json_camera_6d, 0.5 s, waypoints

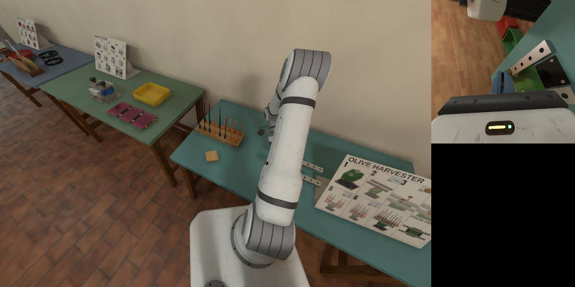R 325 70 723, 23 96 -13, -27 19 94, 4. Base. Camera 807, 0 -62 -79
{"arm": {"position": [0.325, 0.070, 0.723], "rotation": [-0.934, 0.184, -0.308, -0.273, 0.193, 0.943], "gripper": 0.004}, "base": [0.000, 0.000, 0.000]}

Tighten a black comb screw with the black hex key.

{"arm": {"position": [0.316, 0.050, 0.750], "rotation": [-0.998, -0.065, 0.020, 0.011, 0.141, 0.990], "gripper": 0.000}, "base": [-0.001, 0.000, 0.000]}
